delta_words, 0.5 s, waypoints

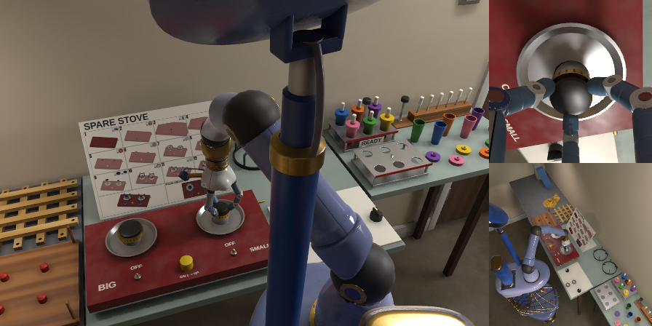R -75 839 850, 0 100 -1, 47 1 88, 38, tips 0 -26 146, 24 14 146, -24 14 146. Base. Camera 948, -1 63 78, 100 1 0

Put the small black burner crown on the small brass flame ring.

R right 6 up 9 away 1 tipaway 0 open 6t500496500i503502500m497502500
